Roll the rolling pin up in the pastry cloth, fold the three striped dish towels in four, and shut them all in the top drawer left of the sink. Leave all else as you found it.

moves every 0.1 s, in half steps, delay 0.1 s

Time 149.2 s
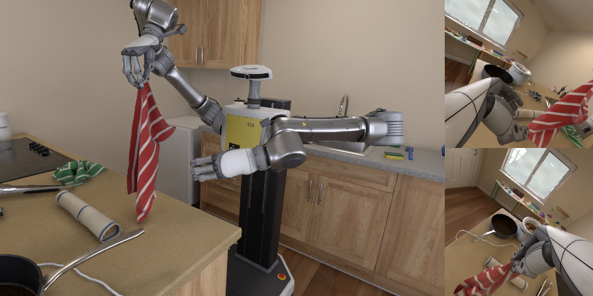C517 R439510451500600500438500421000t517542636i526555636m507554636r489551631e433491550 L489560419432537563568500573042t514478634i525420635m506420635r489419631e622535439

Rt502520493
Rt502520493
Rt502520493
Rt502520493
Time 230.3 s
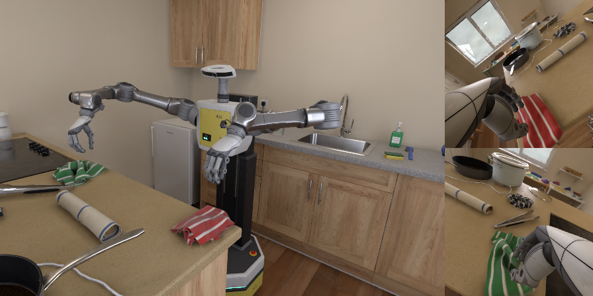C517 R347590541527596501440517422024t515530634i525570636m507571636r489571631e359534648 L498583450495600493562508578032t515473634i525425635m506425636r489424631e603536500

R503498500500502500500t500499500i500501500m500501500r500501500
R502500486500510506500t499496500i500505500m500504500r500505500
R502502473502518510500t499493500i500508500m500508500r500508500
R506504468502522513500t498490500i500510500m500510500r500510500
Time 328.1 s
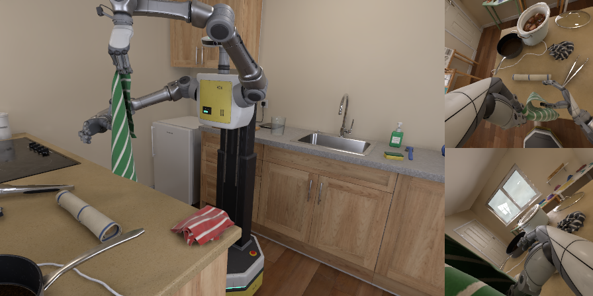C517 R391560489569517429428500430091t510498634i525605635m506604636r489605631e364556627 L411501495499587550499450587000t517457635i526446636m506448636r489448632e499456515

R502534501 L506498500500488500500t502482494
R500534500 L506498500500488500500t502482494
R500532500 L506498502500488500500t502482494
R500532500 L506498502500490500500t502482494e491500508
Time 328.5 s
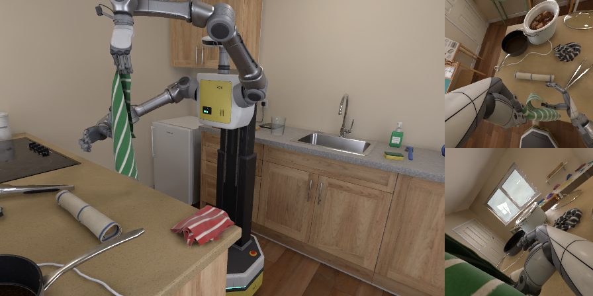C517 R390567489569517429428500430091t510498634i525605635m506604636r489605631e368567627 L411501495495587550491450586000t517457635i526445636m506448636r489448632e499455515

R500532500 L506498502500490500500t502482494
R500532500 L504498501500488500500t502482493
R500532500 L506498500500488500500t502482493
R502524501 L506498500500492500500t502482493
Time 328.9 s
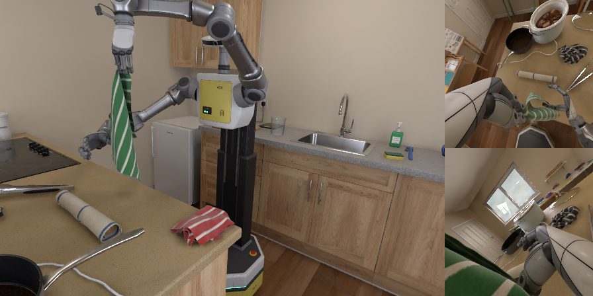C517 R389575489569517430428500430091t510498634i525605635m506604636r489605631e374577627 L411501495491586549484450585000t517457635i526445636m506448636r489448632e499454516

R503512500 L504498501500496500500t502482494
Lt502482494
Lt502482494
Lt502482494
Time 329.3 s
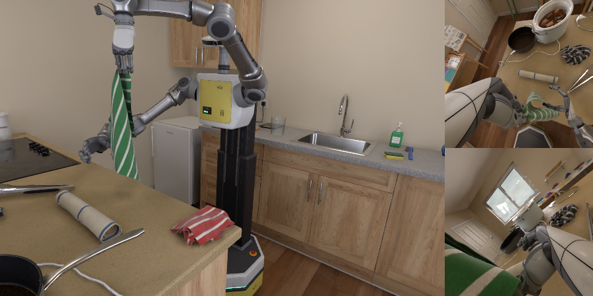C517 R389578488569517429428501430091t510498634i525605635m506604636r489605631e378581627 L411501495490586549481450584000t517457635i526445636m506448636r489448632e499454517

Lt502482494
Lt502482494
Lt502482494
Lt502482494
Rt500501500i500498500m500498500r500497500 Lt502482493
R505498504t501504500i500494500m500495500r500494500 Lt502482493
R506498505t501508500i500491500m500492500r500491500 Lt502482493
R506498505t502510500i500490500m500490500r500490500 Lt502482494
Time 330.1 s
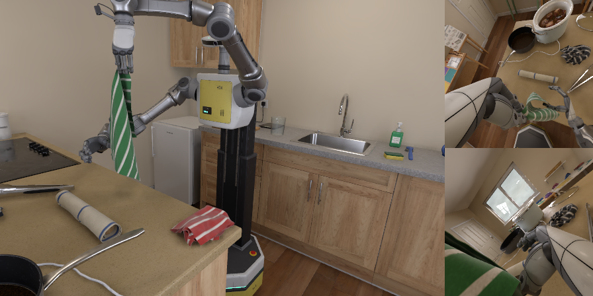C517 R389578489569517429428501430084t510500634i525600636m506601636r489600631e377581627 L411501495490586549482450585000t517457635i526446636m506448636r489448632e499454517

R506498505t502510500i500490500m500489500r500489500 Lt502482494
R506498505t502510500i500490500m500489500r500489500 Lt502482494
R506498505t502510500i500490500m500490500r500489500 Lt502482494
R506498505t502510500i500489500m500490500r500490500 Lt502482494
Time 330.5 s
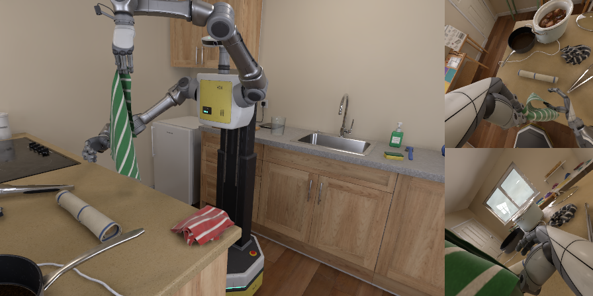C517 R390578490569517429428501430058t512513634i525587636m506587636r489586631e377581628 L411501495490586549482450585000t517457635i526445636m506448636r489448632e499454517

R506498505t502509500i500489500m500489500r500490500 Lt502482494
R505498504t502509500i500489500m500489500r500489500 Lt502482494
R505498504t502510500i500490500m500489499r500489500 Lt502482494
R506498505t502510500i500494500m500494499r500495500 Lt502482493
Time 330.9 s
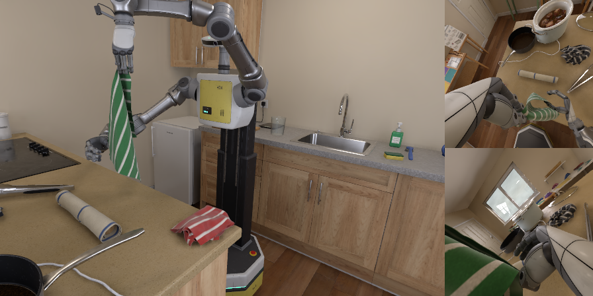C517 R390578491569517429428501430032t514525634i525573636m506573636r489572631e377581629 L411501495490586549482450585000t517457635i526445636m506448636r489448632e499454517

R506498505t501509500i500494500m500494500r500496500 Lt502482493
R506498505t500501499i500497499m500498500r500494500 Lt502482493
R506498505t500499500i500499500m501500500r500495500 Lt502482494
R506498505t500501500i500499500m500499500r500499500 Lt502482494
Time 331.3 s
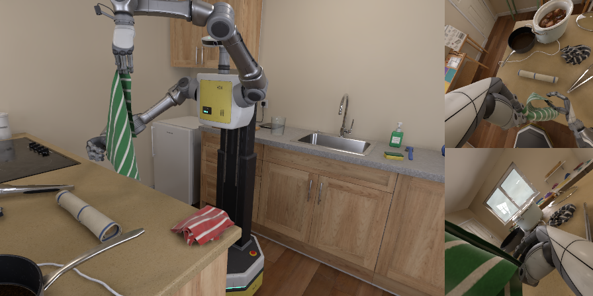C517 R390578492569517429428500430017t516533634i525566635m506567635r489565631e377581630 L411501495490586549482450585000t517457635i526446636m506448636r489448632e499454517

R506498505i500499500m500499500r500499500 Lt502482494
R506498505t500499500i500499500m500499500r499500500 Lt502482494
R506498505t500502500m500499500r500501500 Lt502482494
R506498505t500504499i500498499r500499500 Lt502482494
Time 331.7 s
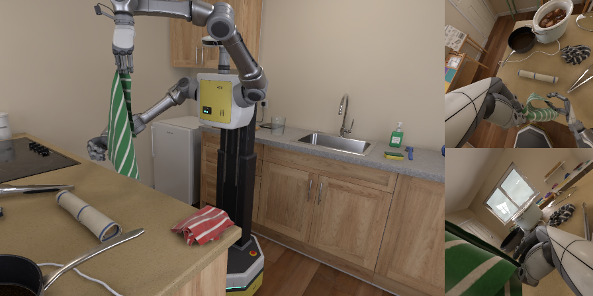C517 R391579492569517429428501431017t516533634i525565635m507566635r488564631e376581631 L411501495490586549482450585000t517457635i526445636m506448636r489448632e499454517

R506498505t500500501i500499500r500499500 Lt502482494
R506498505t500499500i500501500r500501500 Lt502482494
R506500505t500499501m500501500 Lt502482493
Rt500501500i500501500m499500500r500502500 Lt502482493
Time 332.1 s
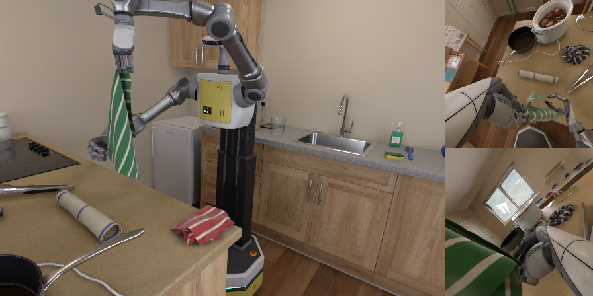C517 R391579493569517429428501430015t516534634i525565635m507565635r489564631e376580632 L411501495490586549482450585000t517457635i526445636m506448636r489448632e499454517

R505498504m500499500 Lt502482493
R506498505t500501500i500499500m500499500 Lt502482494
R506498505 Lt502482494
R506498505 Lt502482494
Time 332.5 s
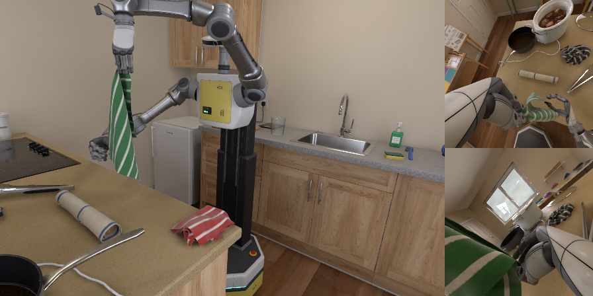C517 R392579494569517429428501430014t516535635i525565635m506565635r489566631e376581633 L411501495490586549482450585000t517457635i526446636m506448636r489448632e499454517

R506498505 Lt502482494
R506498505 Lt502482494
Lt502482494
R506496502 Lt502482494
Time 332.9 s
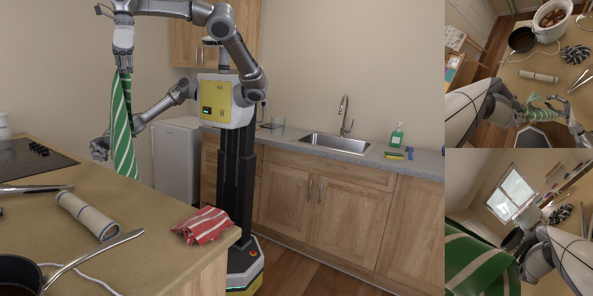C517 R392579495569517429428501430013t516536635i525565635m506565635r489566631e376581634 L411501495490586549482450585000t517457635i526445636m506448636r489448632e499454517

Lt502482494
Lt502482493
Lt502482493
Rt501503500i500498500m500498500r500497500 Lt502482494
Rt501506500i500496500m500495500r500495500 Lt502482494
Ri500496500m500495500r500495500 Lt502482494
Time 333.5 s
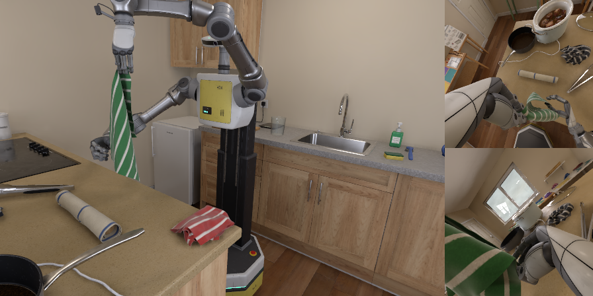C517 R392579495569517429428500430012t516536635i525564635m506564635r489565631e376580634 L411501495490586549482450585000t517457635i526446636m506448636r489448632e499454517

Rt501505500i500495500m500495500r500495500 Lt502482494
Rt501505500i500495500m500495500r500495500 Lt502482494
Rt501505500i500495500m500495500r500495500 Lt502482494
Rt501505500i500495500m500495500r500494500 Lt502482493
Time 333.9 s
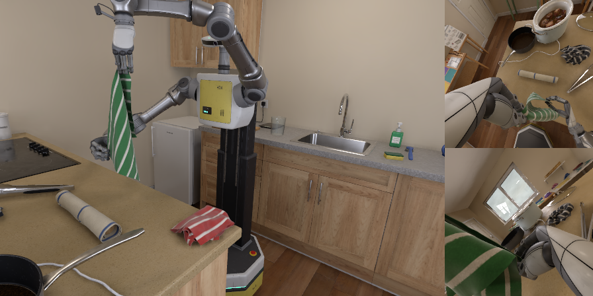C517 R392579495569517429428501430000t517543635i525559635m506558636r489558632e376580634 L411501495490586549482450585000t517457635i526445636m506448636r489448632e499454517

Rt501507499i500494499m500494499r500495500 Lt502482493
Rt501506499i499496499m500498499 Lt502482494
Rt502512497i498494498m500495498 Lt502482494
Rt502517494i497491497m500493497 Lt502482494
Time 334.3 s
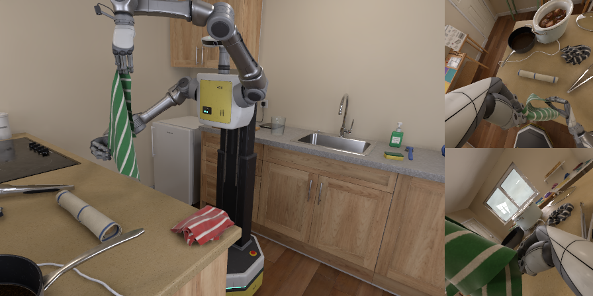C517 R392579495569517429428501430000t517543636i526556636m507556637r489552632e376580634 L411501495490586549482450585000t517457635i526446636m506448636r489448632e499454517

Rt502520493i497489496m499492496 Lt502482494
Rt502520493 Lt502482494
Rt502520493i498489496 Lt502482494
Rt502520493 Lt502482493
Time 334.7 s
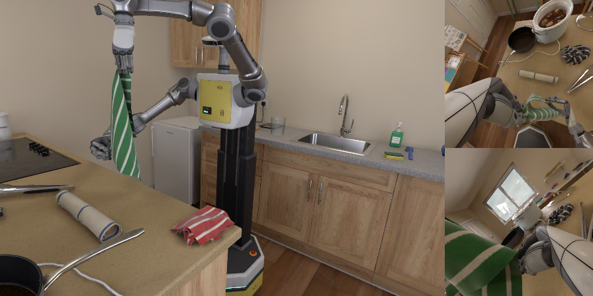C517 R392579495569517429428501430000t517544636i525556636m506555637r489552632e376580634 L411501495490586549482450585000t517457635i526445636m506448636r489448632e499454517

Rt502519493 Lt502482493
Rt502520493i497490496 Lt502482494
Rt502520493 Lt502482494
Rt502520493 Lt502482494
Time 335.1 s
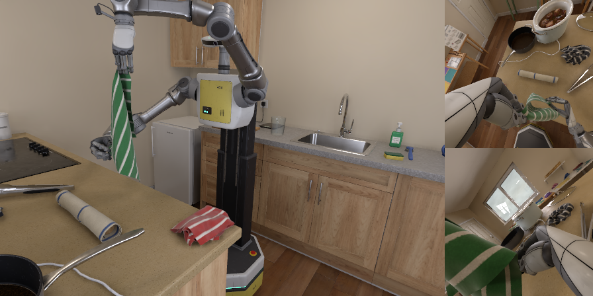C517 R392579495569517429428500430000t517544636i526555636m506555636r489552632e376580634 L411501495490586549482450585000t517457635i526446636m506448636r489448632e499454517

Rt502520493m500493497 Lt502482494
Rt502520493 Lt502482494
Rt502520493 Lt502482494
Rt502521493 Lt502482493
Rt502521493 Lt502482493
Rt502521493 Lt502482494
R500494500502500504500t502521493i497490496 L510502495497502500500t502482494
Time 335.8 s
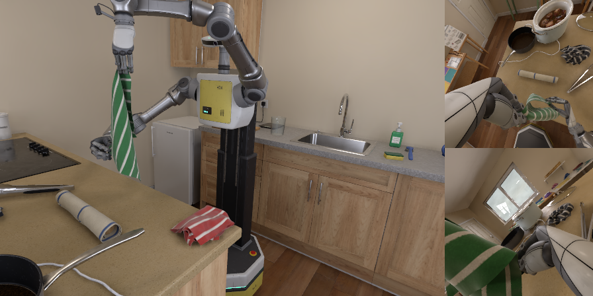C517 R392579495569517429428501430000t517544636i526554636m506554637r489552632e376580634 L411501495490586549482450585000t517457635i526446636m506448636r489448632e499454517

R492488501509498511500t502521493 L522510474492510501500t502482494
R483482501517496517500t502521493e441402489 L534516455489518501500t502482494
R477478499519496521500t502521493e439384485 L538520443486522501500t502482494
R477476499520498523500t502521493e455396482 L537520445486522501500t502482494
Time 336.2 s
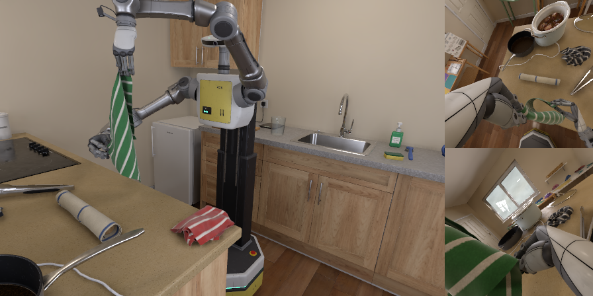C517 R390578495568526431429500429000t517544636i525555636m506554637r489551632e369569634 L414503490493589545488454588000t517457635i526445636m506448636r489448632e502454514

R480474499521498521500t502520493e470414479 L536520449486522501500t502482493
R480472499521496521500t502520493e479424479 L533522452486522501500t502482493
R481470497520496523500t502521493e484430476 L533524452485522503500t502482494
R485470495520496523500t502521493e491442471 L533524452485522503500t502482494
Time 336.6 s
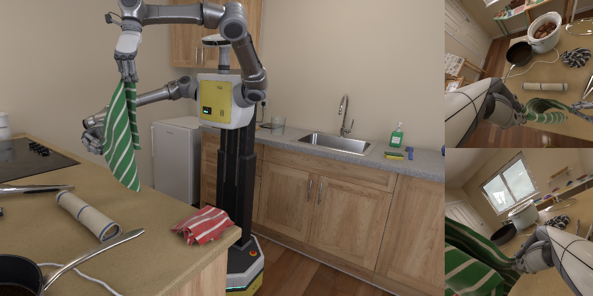C517 R384574495564545438431500428000t517544636i525554636m506554637r489551632e361549631 L421508477500593537503464593000t517457635i526446636m506448636r489448632e510455508

R487470494521498521500t502521493e494444474 L532524454484522500500t502482494
R491470492521498521500t502521493e498446466 L529526454484522500500t502482494
R492468491520496523500t502521493e500446463 L528528455486520501500t502482494
R496468489520496523500t502521493 L527528457486520504500t502482494
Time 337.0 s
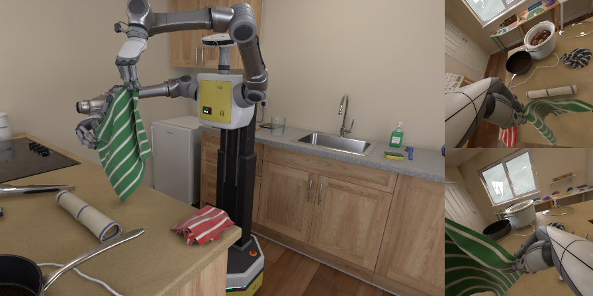C517 R380569494557563447432500427000t517544636i525555636m506554637r489552632e359536626 L427514467505597525519474595000t517457635i526445636m506447636r489448632e518457503

R498466487519498524500t502521493 L527528457488518505500t502482494
R499464489517498526500t502521493 L525528458488518505500t502482493
R498462487516498527500t502521493 L527530460489516506500t502482493e528518480
R498462487516498527500t502521492 L526532461488516508500t502482493
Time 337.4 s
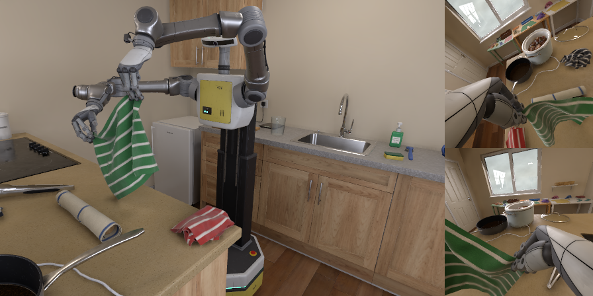C517 R378563492546578458434499425000t517544636i525554636m506554637r489551632e359524619 L432521456505599515533484593000t517457635i526445636m506447636r489448632e526461498

R500458487516498527500t502521493 L523532461488516508500t502482494
R500458487517498526500t502521493 L523534461489516506500t502482494
R500456487519498527500t502521493 L521534463489516506500t502482494
R500456487516500527500t502521493 L519536463488516508500t502482494
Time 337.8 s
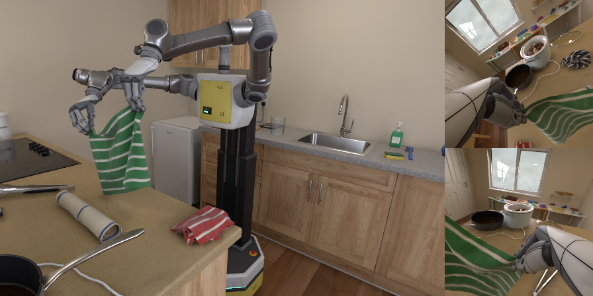C517 R377556489530590469435495424000t517544636i525554636m506554637r489552632e362513611 L436528447502600507545493589000t517457635i526446636m506447636r489448632e533465494

R500452487516500527500t502521493 L519536463488516508500t502482494
R502452489516498527500t502521493 L519538466486516507500t502482494
R503452487516498527500t502521493 L516538466486516507500t502482494
R502458489514498523500t502521493 L514534472490514505500t502482493e513528485
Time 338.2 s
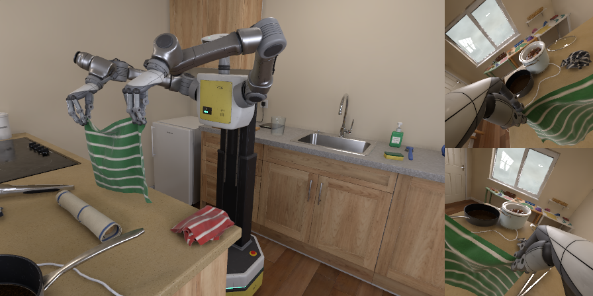C517 R376547486512597481437493422000t517544636i525554636m506554637r489551632e367502602 L440536439498600497556503583000t517457635i526445636m506447636r489448632e540471489

R502474494509500513500t502521493 L509520487495508503500t502482493e502516491
R502490501503500505500t502521493 Lt502482493e497506497
Rt502521493 Lt502482494
R498498506t502521493 Lt502482494
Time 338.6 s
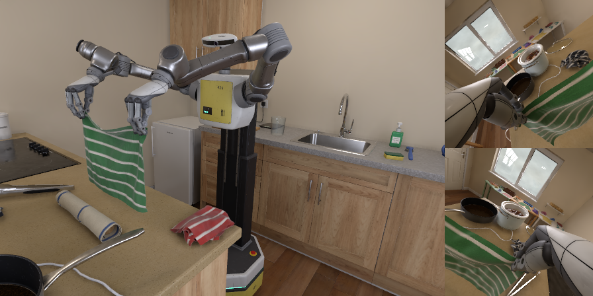C517 R376541485501599488439492422000t517544636i525554636m506554637r489551632e371497597 L441542434495600493561508579000t517457635i526446636m506447636r489448632e543474488

Rt502521493 Lt502482494
Rt502521493 Lt502482494
R500500503t502521493 L499498502t502482494
Rt502521493 Lt502482494
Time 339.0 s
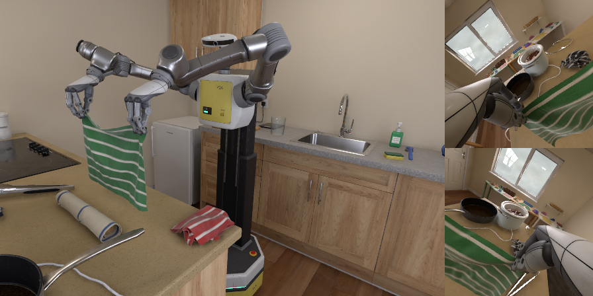C517 R375541485501599488439491421000t517544636i525554636m506554637r489551632e371497597 L441541434495600493561509579000t517457635i526446636m506447636r489448632e543474488

Rt502521493 L499496504t502482494
Rt502521493 L500496506500502500500t502482493
Rt502521493 Lt502482493
R502498504t502521493 Lt502482493
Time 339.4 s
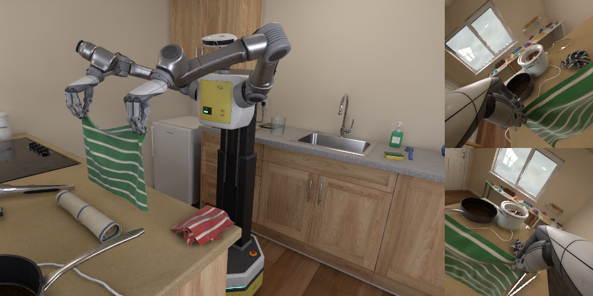C517 R375541485501599488439491421000t517544636i525554636m506554637r489551632e371497597 L441541434495600493561509579000t517457635i526445636m506447636r489448632e543474488

Rt502521493 Lt502482494
Rt502521493 Lt502482494
Rt502521493 Lt502482494
Rt502521493 Lt502482494
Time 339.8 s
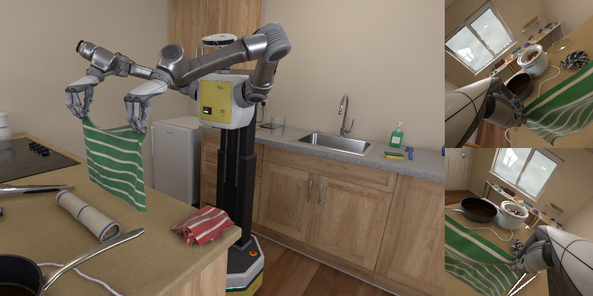C517 R375541485501599488439491421000t517544636i525554636m506554637r489551632e371497598 L441541434495600493561508579000t517457635i526446636m506447636r489448632e543474488

Rt502521493 Lt502482494
Rt502521493 Lt502482494
Rt502521493 Lt502482494
Rt502521493 Lt502482493
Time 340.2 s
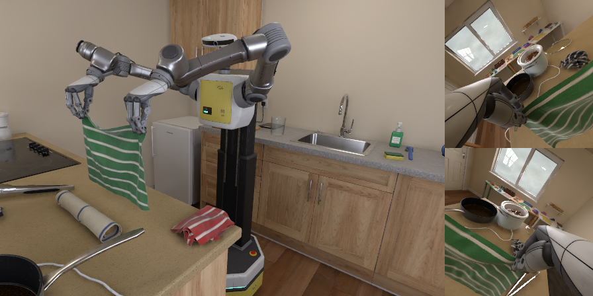C517 R375541485501599488439491421000t517544636i525554636m506554637r489552632e371497598 L441541434495600493561508579000t517457635i526446636m506447636r489448632e543474488

Rt502521493 Lt502482493
Rt502521493 Lt502482493
Rt502521493 Lt502482494
Rt502521493 Lt502482494
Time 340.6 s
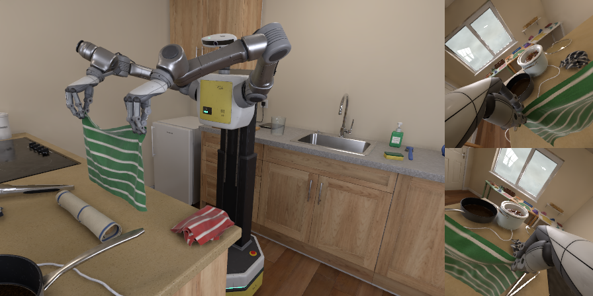C517 R375541485501599488439491421000t517544636i525554636m506554637r489552632e371497598 L441541434495600493561508579000t517457635i526446636m506447636r489448632e543474488

Rt502521493 Lt502482494
Rt502521493 Lt502482494
Rt502521493 Lt502482494
Rt502521493 Lt502482494
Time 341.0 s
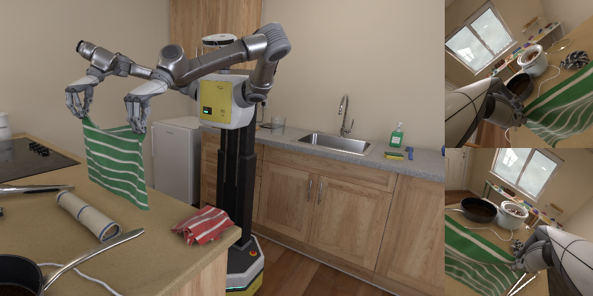C517 R375541485501599488439491421000t517544636i525554636m506554637r489552632e371497598 L441541434495600493561508579000t517457635i526446636m506447636r489448632e543474488

Rt502521493 Lt502482494
Rt502521493 Lt502482494
Rt502521493 Lt502482493
Rt502521493 Lt502482493
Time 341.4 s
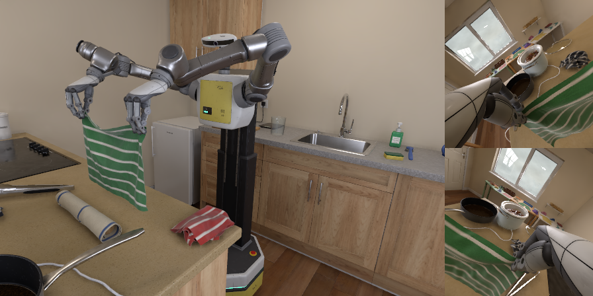C517 R375541485501599488439491421000t517544636i525554636m506554637r489551632e371497598 L441541434495600493561508579000t517457636i526445636m506447636r489448632e543474488

Rt502521493 Lt502482493
Rt502521493 Lt502482494
Rt502521493 Lt502482494
R500498503t502521493 L502498501t502482494
R490510494t502521493 L494512489t502482494
R474528478t502521493 L481530473499500502500t502482494
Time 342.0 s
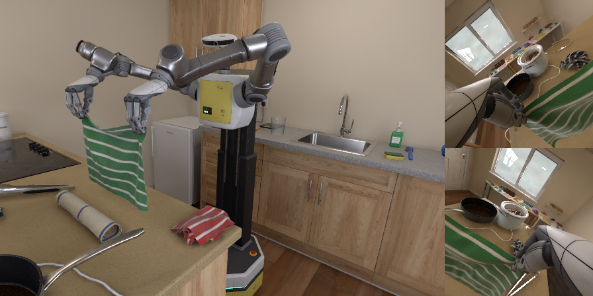C517 R375542485501599488439491421000t517544636i525554636m506554637r489551632e371497598 L441541434495600493561509579000t517457635i526446636m506447636r489448632e543474488

R470544474499500502500t502521493 L478542468t502482494
R474546478t502521493 L482544472t502482494
R487544491497500503500t502521493 L492542485496500502500t502482493
R497540503496500502500t502521493 L503540500t502482493
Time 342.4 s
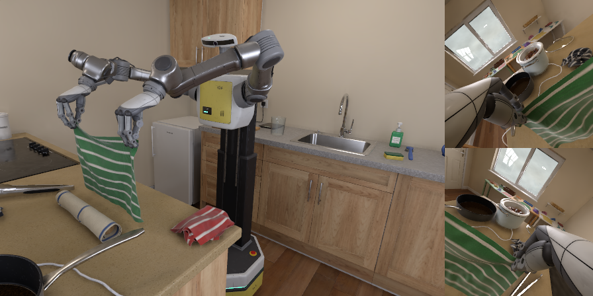C517 R369551479501599488439491421000t517544636i525554636m506554637r489551632e372502594 L436551427495600493561509579000t517457636i526445636m506447636r489448632e537480485

R511540515496500502500t502521493 L511542515497500503500t502482493e501524490
R516542524496500502500t502521493 L517544523497500503500t502482494e508522491
R519544530497500503500t502521493 L520546528497500503500t502482494
R522546532497500503500t502521493 L524546534497500503500t502482494
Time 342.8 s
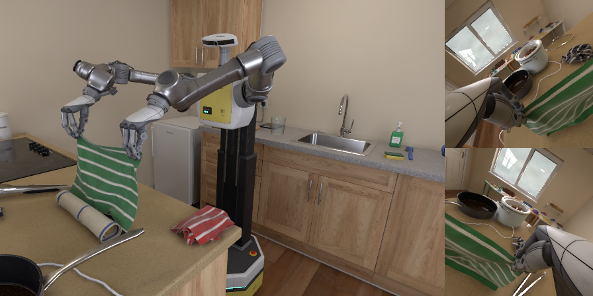C517 R371560482499599485439488422000t517544636i525554636m506554637r489551632e370506596 L439560430493599491561512578000t517457635i526446636m506447636r489448632e539484483

R527544534t502521493 L525542535t502482494
R527540534t502521493 L525540532t502482494
R525538535503500497500t502521493 L524540534t502482494
R524540534t502521493 L524540534503500497500t502482494
